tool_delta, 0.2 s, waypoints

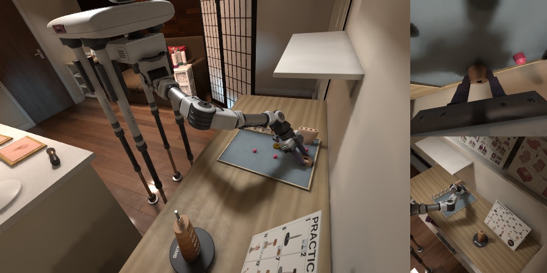R 363 649 618, 50 73 -47, 69 0 73, 39. Base. Camera 680, -8 60 80, 99 14 0

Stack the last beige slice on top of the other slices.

R500500500500500500489 B500500500
